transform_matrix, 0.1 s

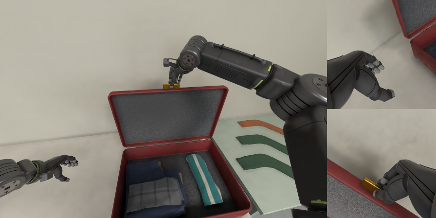R 631 -113 1267, 15 17 -97, 99 -1 15, 3, tips 12 27 105, 16 43 106, 4 44 104, -11 42 103, -23 44 92. L 428 332 1001, 0 -18 -98, -100 0 0, 48, tips 13 -9 105, 18 -70 106, 4 -69 105, -11 -70 102, -23 -72 91. Base. Head -8 35. Camera 140 -10 1480, 81 -11 -57, -14 -99 0
right matrix: -0.019 0.988 0.154 0.631 0.985 -0.008 0.175 -0.113 0.174 0.155 -0.973 1.267; gripper: 0.003; thumb: 0.012 0.027 0.105; index: 0.016 0.043 0.106; middle: 0.004 0.044 0.104; ring: -0.011 0.042 0.103; little: -0.023 0.044 0.092
left matrix: -0.003 -1.000 -0.002 0.428 -0.984 0.004 -0.177 0.332 0.177 0.002 -0.984 1.001; gripper: 0.048; thumb: 0.013 -0.009 0.105; index: 0.018 -0.070 0.106; middle: 0.004 -0.069 0.105; ring: -0.011 -0.070 0.102; little: -0.023 -0.072 0.091
base: 0.000 0.000 0.000
head: -0.139 0.610

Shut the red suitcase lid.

right matrix: -0.025 0.982 0.187 0.609 0.986 -0.007 0.169 -0.114 0.167 0.188 -0.968 1.266; gripper: 0.000; thumb: 0.014 0.050 0.096; index: 0.017 0.033 0.101; middle: 0.004 0.042 0.104; ring: -0.010 0.036 0.100; little: -0.022 0.043 0.091
left matrix: -0.003 -1.000 -0.003 0.428 -0.984 0.003 -0.176 0.332 0.176 0.002 -0.984 1.001; thumb: 0.013 -0.008 0.104; ring: -0.010 -0.071 0.102
